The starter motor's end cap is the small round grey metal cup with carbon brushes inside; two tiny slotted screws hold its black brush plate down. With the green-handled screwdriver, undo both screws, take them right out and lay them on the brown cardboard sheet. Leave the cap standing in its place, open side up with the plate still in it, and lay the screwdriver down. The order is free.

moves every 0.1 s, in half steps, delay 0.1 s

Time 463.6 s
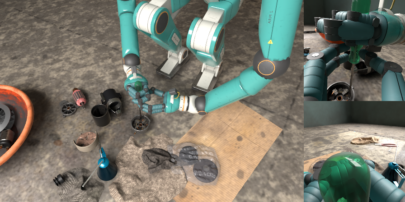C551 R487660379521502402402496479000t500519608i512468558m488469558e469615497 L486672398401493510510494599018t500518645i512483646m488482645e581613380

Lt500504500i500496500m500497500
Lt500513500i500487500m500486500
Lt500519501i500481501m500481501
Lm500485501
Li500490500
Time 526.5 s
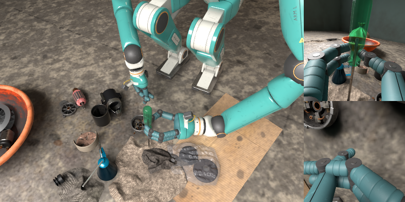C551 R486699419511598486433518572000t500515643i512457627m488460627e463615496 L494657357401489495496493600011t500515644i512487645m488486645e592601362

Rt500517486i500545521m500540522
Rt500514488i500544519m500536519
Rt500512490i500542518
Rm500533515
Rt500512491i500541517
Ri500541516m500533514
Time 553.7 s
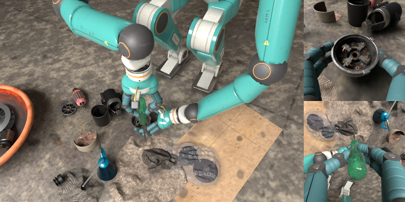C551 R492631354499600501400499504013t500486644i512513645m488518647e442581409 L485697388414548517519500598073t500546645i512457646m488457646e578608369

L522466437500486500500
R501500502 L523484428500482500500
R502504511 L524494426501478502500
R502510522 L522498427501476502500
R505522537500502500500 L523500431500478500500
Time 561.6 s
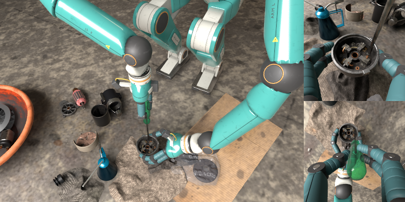C551 R492646364503600500489500599013t500485645i512513645m488518646e433554400 L492692357417550523527501596073t500546645i512457646m488457646e571595352

R499502498500436500500
hold
R500496500t500527486i500481491m500471485 L500498500
R500490500e500486496
R500488500e500486496
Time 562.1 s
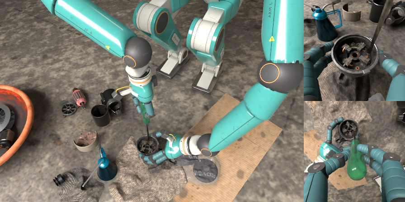C551 R492646364503600501453500588013t500485645i512513645m488518646e434552399 L492692357417550525530501595073t500546645i512457646m488457646e571595351

R500492500500508500500
R500496500500544500500 L501500502500494500500
R498498501500584500500 L504500502500490500500
R498498501500604500500 L505500504500488500500
R498500504500606500500e490516511 L506500501500486500500
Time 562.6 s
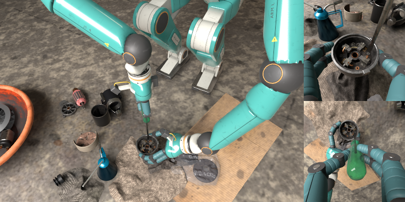C551 R492644364503600500494500600013t500485645i512513645m488518646e432554400 L492692357416550521525501597073t500546645i512457646m488457646e574595352

R499500503499608498500 L504500502500486500500
R498500504499608498500e492514510 L504500502500486500500
R498500501501608497500 L504500502500486500500
R498500501501606497500 L504498502501486502500
R498500504502606499500 L504498502501486502500
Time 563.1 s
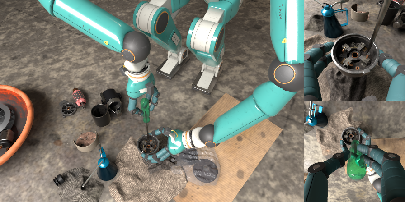C551 R492644365503600498581499558013t500485645i512513645m488518646e430559403 L493692358414550510512501599073t500546645i512457646m488457646e581598356

R499500503502608499500e496520509 L504500502500486500500
R498500501502608496500 L504500502500488500500
R496500500502606496500 L504500502500488500500
R496500500502606496500 L502498503500486500500
R497500499502606496500e497522514 L502498503500486500500
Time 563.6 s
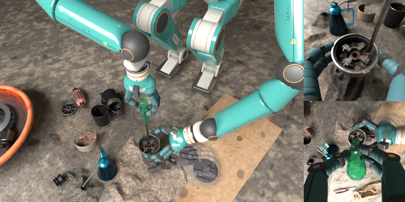C551 R491644365503600497588496453013t500485645i512513645m488518646e428566407 L494692358413550498498501600073t500546645i512457646m488457646e588601361

R496500500504608495500 L502500503500486500500
R494500499506608494500 L503500501500486500500
R493502500507608496500e499526517 L502498503498486501500
R493500500507606496500 L504498502498486501500
R493500500508606495500 L504500502501486502500
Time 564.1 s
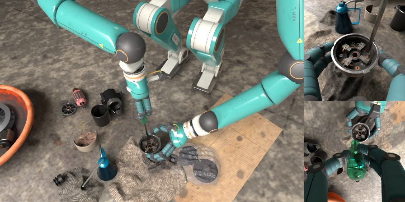C551 R489644365506600499507499400013t500485645i512513645m488518646e428573412 L495692359414550486485502599073t500546645i512457646m488457646e593606371

R492502498508606495500e498526520 L502500503501486502500
R492502498508606495500 L502498503500486500500
R488500500510606494500 L502498503500488500500e510514539
R488502500512606493500 L503500501500486500500
R487502499512606493500e497526525 L503500501500486500500
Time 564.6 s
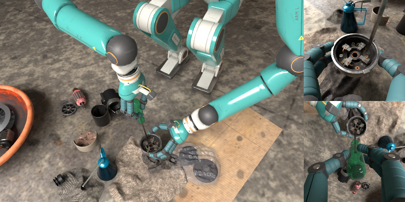C551 R487645365511599501426509433013t500485645i512513645m488518646e428581418 L496692359416550477474501597073t500546645i512457646m488457646e596610382

R488502500514606491500e497524525 L503500505500486500500
R487502501516606492500e498526527 L503498501498486501500
R485502502518604491500e501530528 L504500502500486500500
R487502501516598492500e502528529 L503500501500488500500
R491502501511560495500e502516518 L503500501500492500500
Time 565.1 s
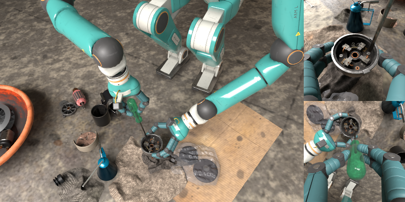C551 R483645365521598501408519535013t500485645i512513645m488518646e427588426 L497692359420550466461501592073t500546645i512457646m488457646e597614396

R497500499503522498500
hold
hold
R502500499500496500500
R502500499500494500500
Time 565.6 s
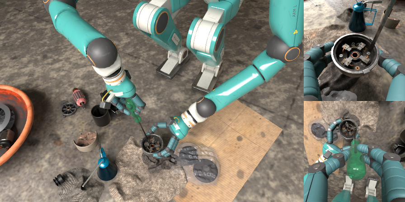C551 R483646365522598500412520544013t500485645i512513645m488518646e427589427 L497692359421550465460501592073t500546645i512457646m488457646e597614398

R502500499499494498500
hold
R500502500500498500500
hold
hold
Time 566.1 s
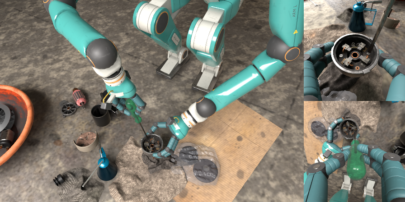C551 R483646365522597501411520540013t500485645i512513645m488518646e428589426 L497692359421550465460501592073t500546645i512457646m488457646e597614398

hold
R502498499499500498500
R502500499
R500504500
R500506500
hold
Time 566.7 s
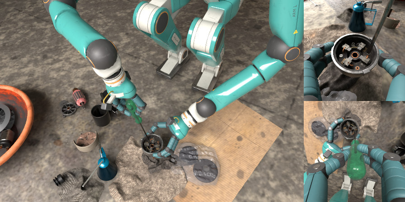C551 R483646365523597500411521540013t500485645i512513645m488518646e428589427 L497692359421550465460501592073t500546645i512457646m488457646e597614398

hold
hold
R496502500
R493502500i500482492
R493502500
R493502500
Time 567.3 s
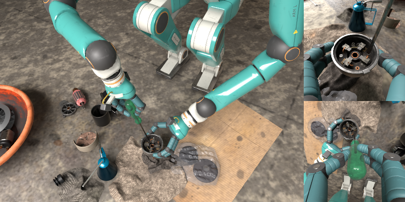C551 R482647365523597500411521540013t500485645i512513645m488518646e427589427 L497692359421550465460501592073t500546645i512457646m488457646e597614398

hold
hold
hold
R497500499
R496500500 L501498502
R496500500
